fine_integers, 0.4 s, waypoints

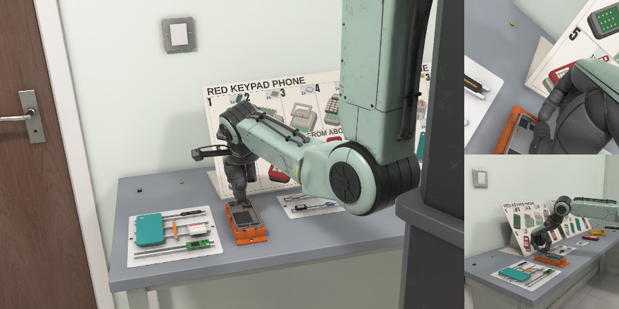R 530 -64 838, -3 -7 -100, 89 -45 0, 0, tips 22 44 129, 25 66 130, 8 53 80, -13 50 71. Base. Camera -328 462 1350, 80 -48 -37, -53 -84 -6
53003,-6384,83822,26409,16180,-958,0,2172,4435,12872,2469,6626,13048,811,5253,8038,-1324,5005,7075,0,0,0

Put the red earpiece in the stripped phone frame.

53032,-6337,83385,26482,16163,-937,47,2370,4735,12771,2490,6378,12902,808,5254,8027,-1322,5008,7066,2,0,1
